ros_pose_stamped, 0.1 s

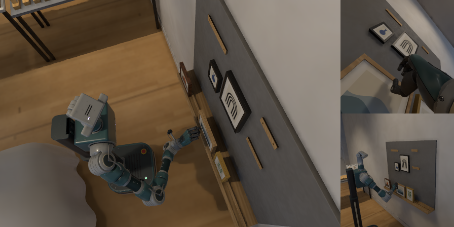R 569 9 914, 98 17 -8, 6 12 99, 15, tips 17 26 107, 17 68 108, 6 44 74, -10 40 66, -21 39 60. Base. Camera 422 -443 2326, -1 38 -92, 99 -12 -7
pose: {position: {x: 0.5693, y: 0.0093, z: 0.9138}, orientation: {x: 0.442, y: 0.587, z: 0.493, w: 0.466}}
gripper: {position: 0.0148}
thumb: {thumb_x: 0.0173, thumb_y: 0.0259, thumb_z: 0.1068}
index: {index_x: 0.0174, index_y: 0.0679, index_z: 0.1081}
middle: {middle_x: 0.0064, middle_y: 0.0435, middle_z: 0.0738}
ring: {ring_x: -0.0097, ring_y: 0.0402, ring_z: 0.0658}
little: {little_x: -0.0209, little_y: 0.0394, little_z: 0.0597}
base: {forward: 0.0000, left: 0.0000, turn_left: 0.000}

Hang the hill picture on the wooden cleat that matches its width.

pose: {position: {x: 0.5719, y: 0.0103, z: 0.9145}, orientation: {x: 0.443, y: 0.587, z: 0.492, w: 0.466}}
gripper: {position: 0.0152}
thumb: {thumb_x: 0.0170, thumb_y: 0.0255, thumb_z: 0.1064}
index: {index_x: 0.0172, index_y: 0.0679, index_z: 0.1076}
middle: {middle_x: 0.0064, middle_y: 0.0439, middle_z: 0.0736}
ring: {ring_x: -0.0097, ring_y: 0.0402, ring_z: 0.0659}
little: {little_x: -0.0206, little_y: 0.0394, little_z: 0.0598}
base: {forward: 0.0000, left: -0.0001, turn_left: 0.000}
